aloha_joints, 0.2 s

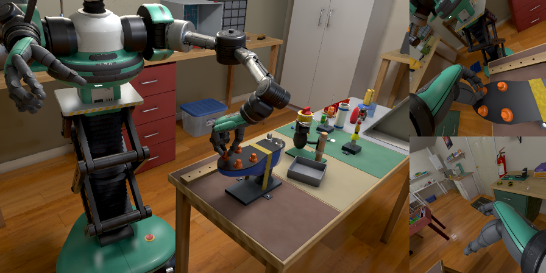R joints 62 64 -35 133 -141 78 -60, 528 -187 408, 63 56 -54, 70 -72 6, 96, tips 15 -12 123, 21 106 124, 4 106 125, -13 107 122, -28 104 102. L joints 96 32 -99 54 127 -105 -123, 519 209 171, -1 -2 -100, 84 54 -2, 5, tips 16 -36 124, 23 -56 125, 6 -57 125, -10 -43 56, -22 -42 50. Torso joints 267. Base. Camera 1136 -254 614, -75 47 -46, 51 86 5
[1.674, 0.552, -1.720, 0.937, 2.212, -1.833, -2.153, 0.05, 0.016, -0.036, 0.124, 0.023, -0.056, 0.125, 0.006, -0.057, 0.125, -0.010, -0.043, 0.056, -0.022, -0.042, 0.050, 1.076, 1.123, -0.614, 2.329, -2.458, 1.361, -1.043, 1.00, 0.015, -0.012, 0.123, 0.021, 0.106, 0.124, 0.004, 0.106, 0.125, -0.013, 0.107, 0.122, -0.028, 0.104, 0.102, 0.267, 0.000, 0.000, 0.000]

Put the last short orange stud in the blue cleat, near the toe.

[1.680, 0.560, -1.722, 0.958, 2.208, -1.820, -2.124, 0.00, 0.016, -0.037, 0.124, 0.023, -0.056, 0.124, 0.006, -0.057, 0.124, -0.010, -0.042, 0.056, -0.021, -0.041, 0.051, 1.075, 1.126, -0.612, 2.331, -2.456, 1.360, -1.042, 1.00, 0.015, -0.012, 0.123, 0.021, 0.106, 0.124, 0.004, 0.106, 0.125, -0.013, 0.107, 0.122, -0.028, 0.104, 0.102, 0.267, 0.000, 0.000, 0.000]
